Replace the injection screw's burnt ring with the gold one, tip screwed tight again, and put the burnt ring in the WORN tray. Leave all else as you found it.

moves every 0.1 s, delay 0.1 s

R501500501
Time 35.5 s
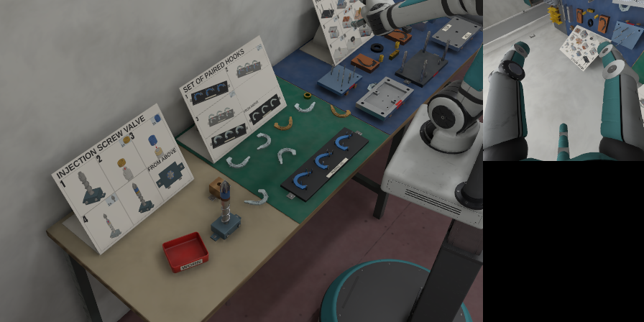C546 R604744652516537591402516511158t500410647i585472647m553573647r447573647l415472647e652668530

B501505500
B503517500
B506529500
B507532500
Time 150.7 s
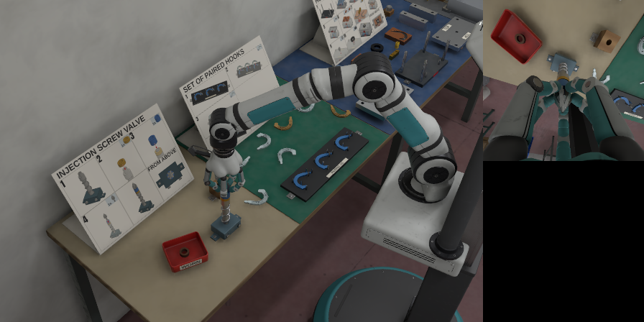C546 R485829538500600500597500524023t500480646i518494645m512515645r488516645l480493646e579724535

hold
hold
R502497500500498500500t500510495i489504494m492493495r508488493l514503493
R502497500500496500500t500502499i498501499m499499499r501498499l503501499
R502498500500494500500t500499500i501500500m501500500r500501500l499500500
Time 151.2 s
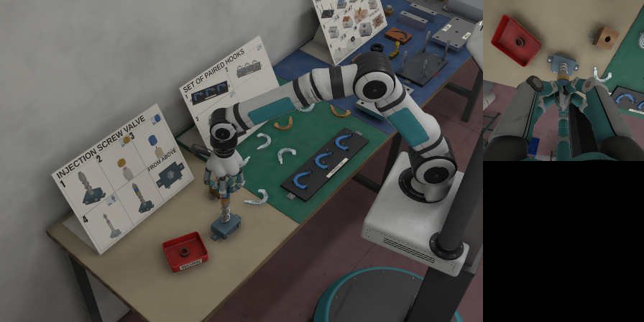C546 R485829538500600500598500521024t500480646i518494645m512515645r488516646l480493646e579724535

R502498500500492500500m501500500
R502498500500485500500t500500499i500500499m500501499r500500499l500500499
R502499500500477500500t500500499i500500499r500501499l500500499
R502499500500466500500t500497499i503498499m502503499r498503499l496499499
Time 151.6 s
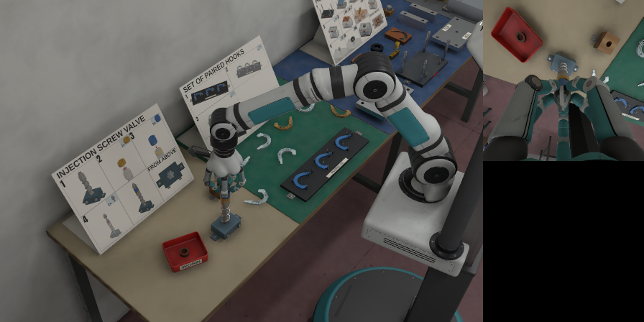C546 R486828538500600500592500539028t500477646i520494646m513516645r487518646l478492646e579723535

R502499500500457500500t500493500i507497500m504506501r496506501l492498500
R501499500500452500500t500492500i509496501m504506502l493498501
R501499501500451500500t500496501i506498501m503505502r497504501l496499501
R501499501500451500500l499500501
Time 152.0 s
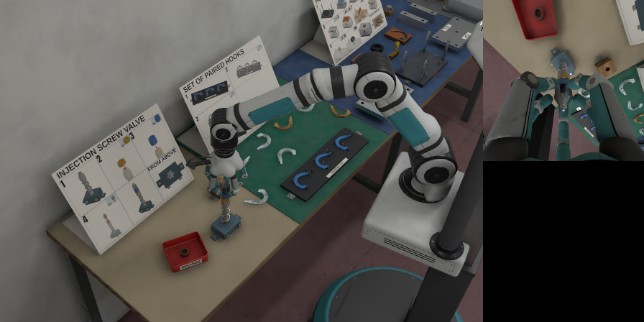C546 R486828538500600500550500586041t500470646i528491646m516522646r484522646l472491646e579724535

R501498501500451500500i500500501
R501498500499451500500
R502499500499452500500
R502499501500452500500
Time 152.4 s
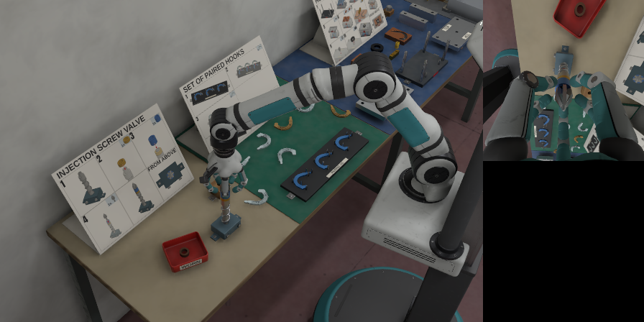C546 R486828538500600500488500599043t500470647i529491647m517523646r483524646l471491647e579724535

R501499501500451500500
R501499500500451500500
R501499500500453500500
R502498500500460500500
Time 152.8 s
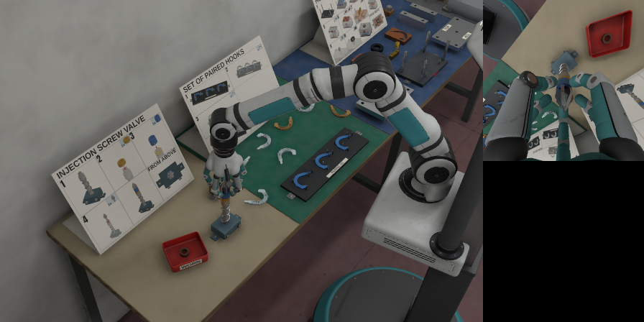C546 R486829538500600500425500566043t500470647i529491647m517523646r483524646l472491647e579724535

R502498501500470500500
R501499501500483500500
hold
hold
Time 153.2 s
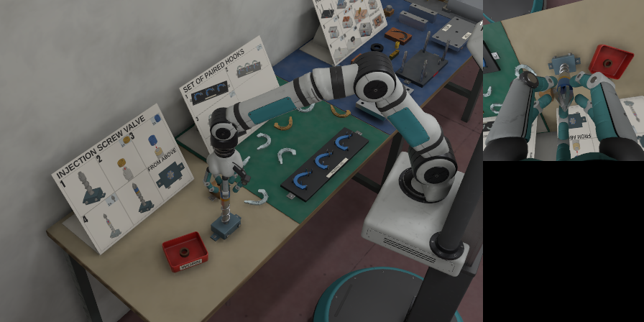C546 R486828538500600500404500526043t500470647i529491647m517523646r483524646l472491647e579724535

hold
Rt500504500i496501500m498498500r501498500l503501500
Rt500507500i493502500m496495500r503495500l507502500
Rt500510500i490503500m494492500r505492500l509503500
Rt500505500i494502499m494492500r506491500l510503500
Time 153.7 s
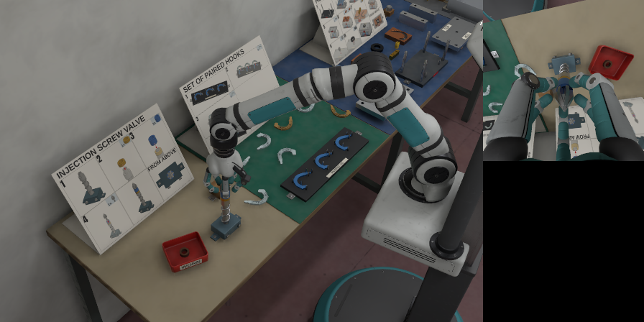C546 R486828538500600500403500526038t500473647i526491647m516522646r484522646l474491647e579724535

Rt500505500i494502499m497496500r503496500l505502500
Rt500501499i499501499m501500499r503496500l504501499
Rt500514493i482506490m489484489r510487491l516505490
Rt500522487i470510480m481474479r517477481l528509480
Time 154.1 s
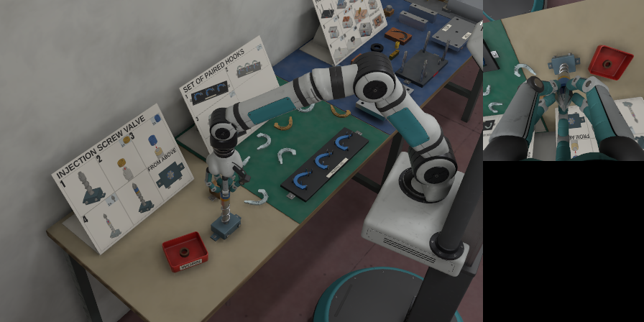C546 R485828538500600500403500526027t500479647i521493647m513518648r488517647l481494647e579724535

R502499500500506500500m482475481l526508482
R502498500500517500500t500520488i472509481r516479482l525508483
R502498500500527501500i473509482r516480483
R502498500500534501500i471509480m483474480r517478481l526508482
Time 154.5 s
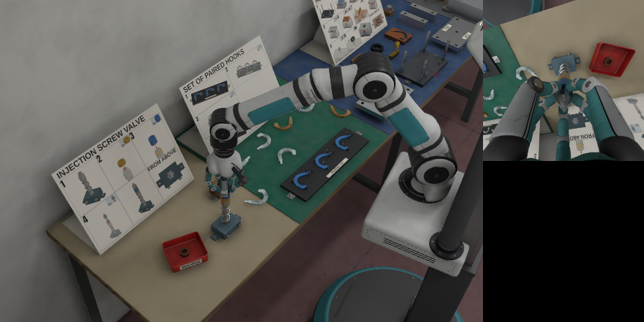C546 R486829538500600500407500537023t500481646i520494646m512517646r489515646l483495646e579724535

R502498500500538500500t500519489i473509482m484476482r516480483l524507484
R501498501500539500500t500520488i471510480m483474480r516478481l526507482
R501498501500539500500t500523486i468511477m481472477r518476478l529508479
R501498501500539500500t500525483i465512473m479469473r520473474l532510475
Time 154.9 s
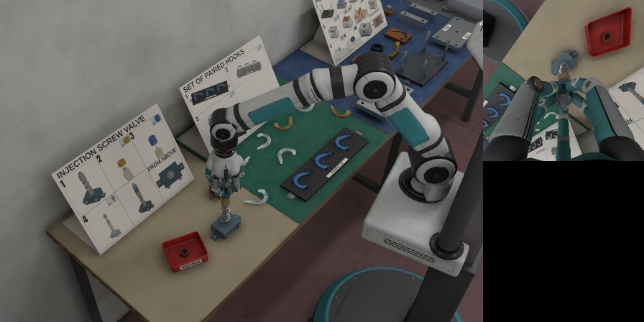C546 R486829538500600500446500584023t500481646i520493646m512517646r489515646l483494646e579724535

R501498501500537500500t500527482i464512471m478468471r521472473l533510474
R501498501500535501500
R501498501500532501500
R501498501500528500500
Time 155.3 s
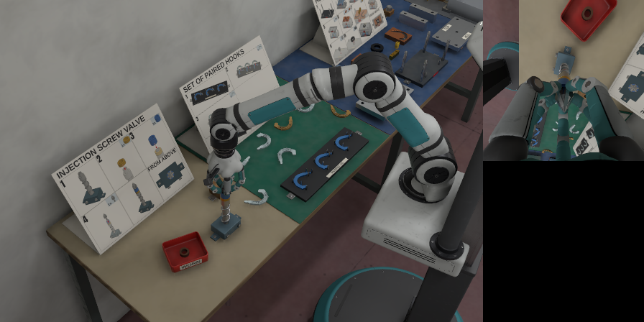C546 R486829538500600500491500600023t500481646i519493646m512517646r489515646l483495646e579724535

R501498501501525500500
R501498501501523500500i465515471m476470472l533506474
R501498502500520500500
R500498502500518500500i466518472m474472472r516470474l533503475
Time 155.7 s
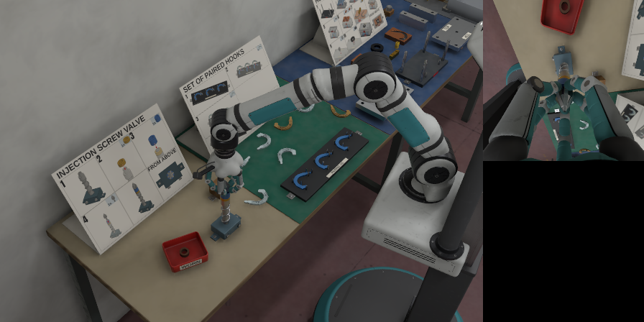C546 R486829538500600500529500596023t500481646i519490646m515515646r492516645l483497645e579723535

R500498502500516500500
R500497502500514500500
R501497502501510500500t501526482i466520471r515469473l534501475
R501498502501505500500
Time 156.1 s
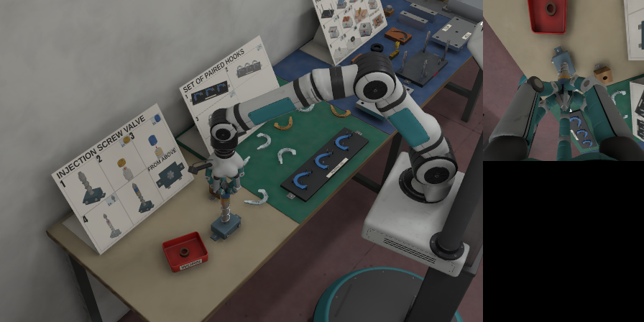C546 R486829538500600500551500586023t500481646i518490646m515514646r492516645l483497645e579724535

Rt501526482i467522471m472474471r514469473l534499475
Rt501527482m471473471r514468473l535499475
Rt501527481i466523469m470473470r514467472l536498473
R501499501500500500500t501527481r513467472l536497473
Rt501527481i466524469
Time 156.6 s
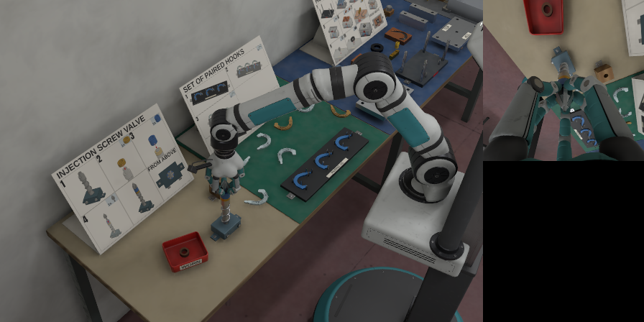C546 R486829538500600500553500585022t500481646i518490646m515514646r493516645l483497645e579724535

Rt501527481m470474470r513466472l536496473
Rt501527481i466525469
R501499500500500500500t501527481i467525469m469474470r512466472l536495473
Rt501527481l537494473
Rt501527481i467526468
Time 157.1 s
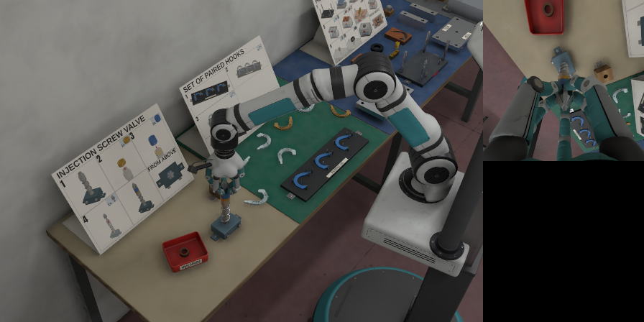C546 R486829538500600500552500586022t500481646i519490646m515514646r492516645l483497645e579723535

Rt501527481r512465471l537494473
R501499500500500500500t502527481i467527468m469474469l537494473
Rt502527481r511465471l537493473
Rt502527481m468474469
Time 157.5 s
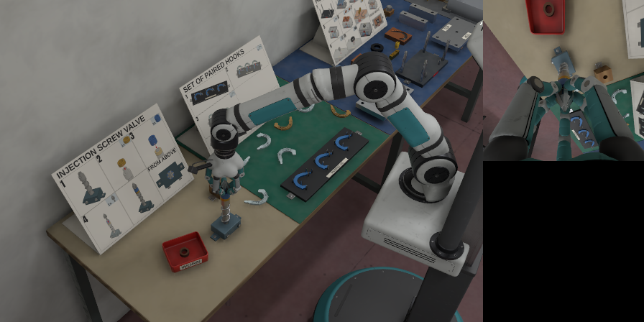C546 R486829538500600500550500587022t500481646i519491646m514515646r492516645l483496645e579723535

Rt502527481i467527468l537493473
Rt501522486i471523475m474476476r511470477l532496478
Rt501509495i488510493m489490493r505488493l513500494
Rt500499500i500500501m500499500r500499500l501500500
Ri501500500m500501500r499500500l500499500
Rt500499500r499500500l500498500
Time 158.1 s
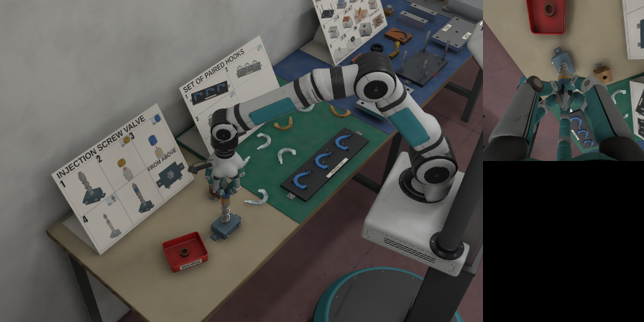C546 R486829538500600500550500586027t500479646i520490647m516516647r491518646l481497646e579723535

Ri501501499m499500499l500498499
Rt500498499i502500499m500501499r499501499l499498499
Rt500493499i506500499m502505499r495504499l493496499
Rt500491500i509500500m503508500r492507500l490494500
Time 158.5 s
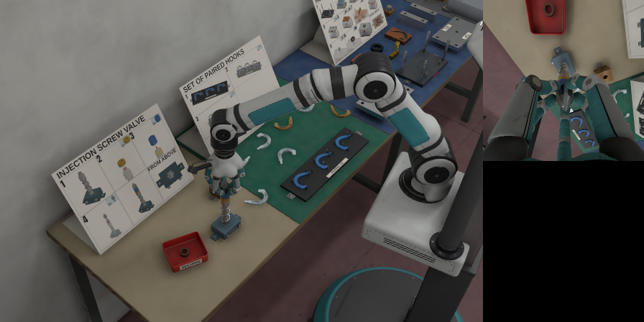C546 R486829538500600500551500586029t500478646i522490646m516517646r490519646l480495645e579724535

Rt500494501i506501501r492506501l492496501
R502498501m501504500r496503501
R501491502500503500500m499501500
R501482503500504500500
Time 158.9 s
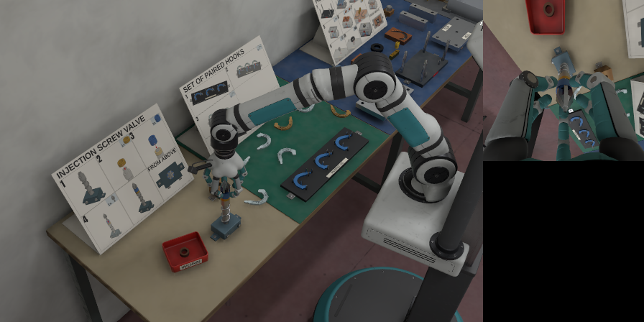C546 R486829538500600500552500586044t500470646i529490647m518524646r483525646l472491646e579723535

R502472502
R504465500500500501500
R512463500501497506500
R522465500502494512500
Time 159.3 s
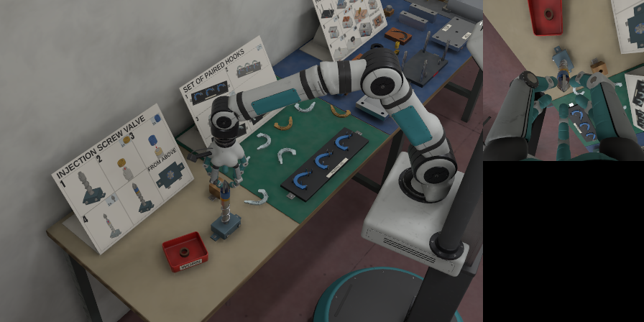C546 R486816538498600500554501584044t500470646i528491647m517524646r483525646l472491646e583721535

R529466499502492515500
R530468499502491516500
R528470499502492516500
R526473500502493514500
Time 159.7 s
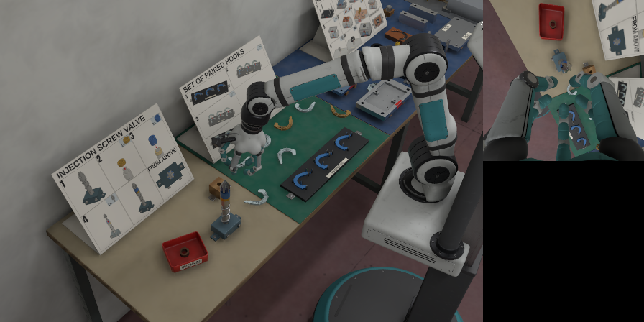C546 R497802538475597502542509590044t500470646i528491647m517524646r483525646l472491646e606710534

R521479500502494510500
R514486500501496507500
R507493500
hold
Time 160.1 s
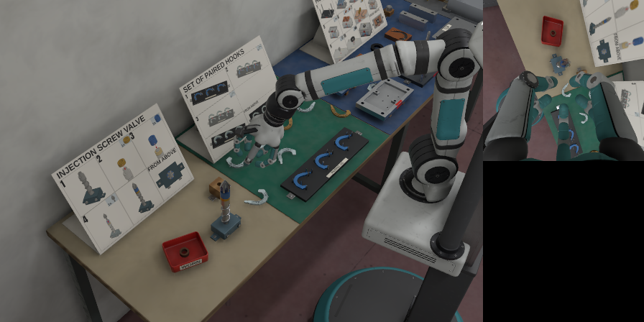C546 R504794537461592501533513593044t500470646i528491647m517524646r483525646l472491646e625706534

R501500501500500500500
hold
R501499501
hold
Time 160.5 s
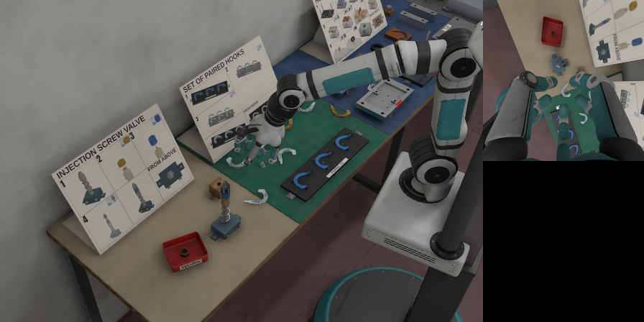C546 R504794537461592502533512593044t500470646i528491647m517524646r483525646l472491646e626706534

hold
hold
hold
hold
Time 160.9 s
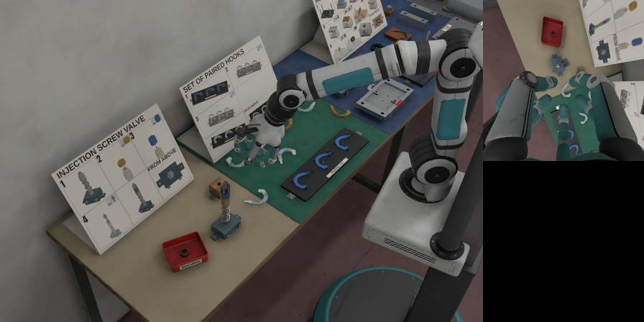C546 R504794537461592502533512593044t500470646i528491647m517524646r483525646l472491646e626706534

hold
hold
hold
hold
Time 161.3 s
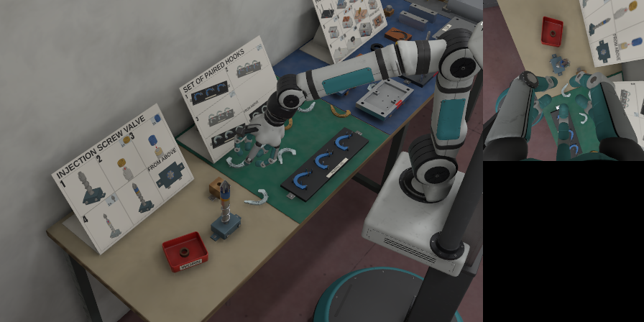C546 R504794537461592502533512593044t500470646i528491647m517524646r483525646l472491646e626706534

done
